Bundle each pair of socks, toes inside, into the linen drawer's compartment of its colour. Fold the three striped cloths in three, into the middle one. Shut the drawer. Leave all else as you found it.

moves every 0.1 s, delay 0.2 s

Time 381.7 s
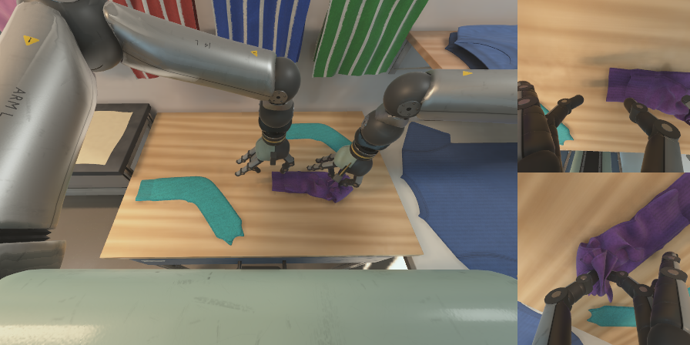C558 R559632329495600504423493564004t500485644i523589640m500507644r477583644e623533294 L508628337500600500600500498060t500540645i523400631m500462646r477400631e442527322 E500557

R494507503500497500500
R494507502500497500500
R496505500
R497503499501498500500
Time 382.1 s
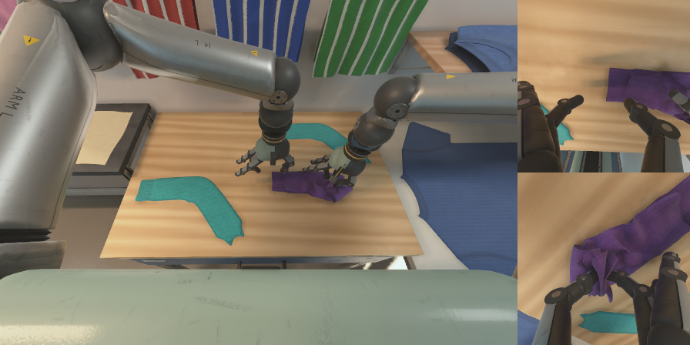C558 R557636331494600504420493560004t500485644i523589640m500507644r477583644e620535297 L508628337500600500600500498060t500540645i523400631m500462646r477400631e442527322 E500557

Re496497503
hold
hold
hold
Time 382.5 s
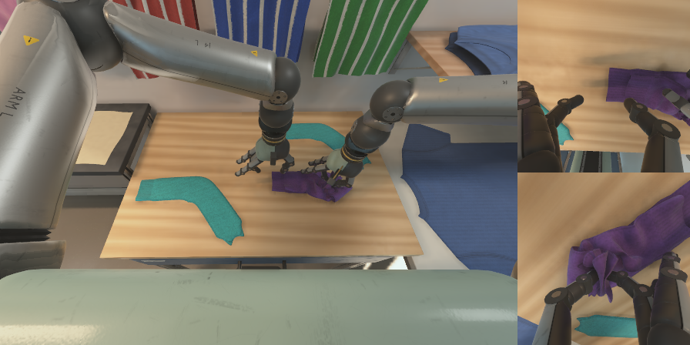C558 R556637331494600504419493559004t500485644i523589640m500507644r477583644e620535297 L508628337500600500600500498060t500540645i523400631m500462646r477400631e442527322 E500557

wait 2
Rt500523487i500501499m500468478r500507496
R499498499t500506496i500504497m500490493r500512492
Rt500485501i500512491m500518502r500517487
R499498500t500478502m500529503
R499498500t500476502i500510492m500532503r500510492
